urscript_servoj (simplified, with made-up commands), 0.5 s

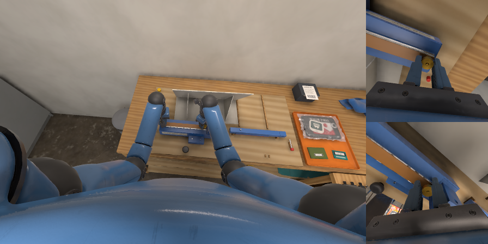R joints -18 15 83 0 -97 149, 506 -77 907, 0 0 -100, 76 -65 0, 23. L joints -7 11 88 0 -98 17, 502 163 907, 0 0 -100, -18 98 0, 24. Torso joints 805. Base. Camera 94 6 1711, 46 4 -89, 9 -100 0
right: servoj([-0.3151, 0.2557, 1.4424, -0.0005, -1.6949, 2.5984])
right: rq_move(192)
left: servoj([-0.1263, 0.1888, 1.5328, -0.0013, -1.7187, 0.3025])
left: rq_move(190)
set_torso([0.805])
set_base([0.000, 0.000, 0.0000])

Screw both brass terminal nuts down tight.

right: servoj([-0.3253, 0.2333, 1.4725, 0.0011, -1.7029, 1.8025])
right: rq_move(152)
left: servoj([-0.1293, 0.1867, 1.5375, 0.0017, -1.7211, -0.7862])
left: rq_move(203)
set_base([0.000, 0.000, 0.0003])
